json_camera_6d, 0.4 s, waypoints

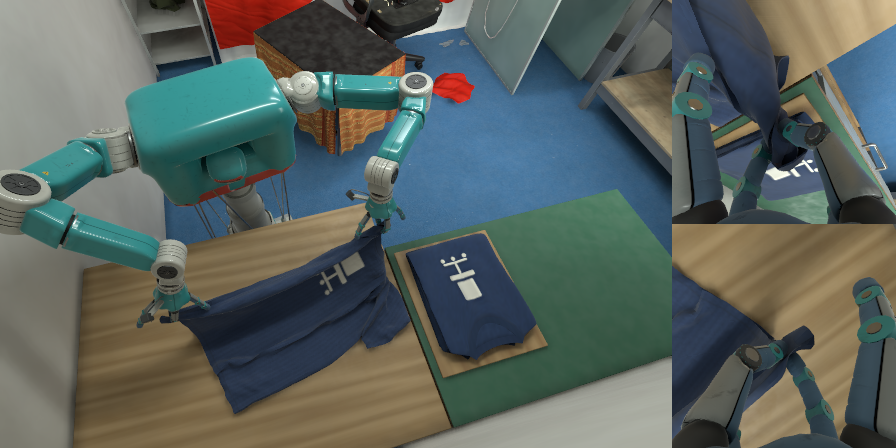R -417 236 967, -24 73 64, -45 -67 59, 0, tips 0 -5 124, 75 0 122, 0 9 123, -85 0 117. L 129 7 1103, 8 64 77, -42 -68 60, 0, tips 0 2 123, 75 0 122, 0 -11 123, -75 0 122. Base. Camera 1132, 0 -50 -86
{"right": {"position": [-0.417, 0.236, 0.967], "rotation": [-0.857, 0.145, -0.494, -0.454, -0.665, 0.593], "gripper": 0.000, "thumb": [0.000, -0.005, 0.124], "index": [0.075, 0.000, 0.122], "middle": [0.000, 0.009, 0.123], "ring": [-0.085, 0.000, 0.117]}, "left": {"position": [0.129, 0.007, 1.103], "rotation": [-0.905, 0.367, -0.216, -0.419, -0.678, 0.604], "gripper": 0.000, "thumb": [0.000, 0.002, 0.123], "index": [0.075, 0.000, 0.122], "middle": [0.000, -0.011, 0.123], "ring": [-0.075, 0.000, 0.122]}, "base": [0.000, 0.000, 0.000]}

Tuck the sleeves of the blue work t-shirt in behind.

{"right": {"position": [-0.456, 0.187, 1.092], "rotation": [-0.851, 0.171, -0.497, -0.433, -0.764, 0.479], "gripper": 0.000, "thumb": [0.000, 0.028, 0.094], "index": [0.075, 0.000, 0.122], "middle": [0.000, -0.032, 0.081], "ring": [-0.085, 0.000, 0.118]}, "left": {"position": [0.090, -0.040, 1.227], "rotation": [-0.905, 0.364, -0.220, -0.425, -0.768, 0.478], "gripper": 0.000, "thumb": [0.000, -0.029, 0.094], "index": [0.075, 0.000, 0.122], "middle": [0.000, 0.029, 0.081], "ring": [-0.075, 0.000, 0.122]}, "base": [0.000, 0.000, 0.001]}
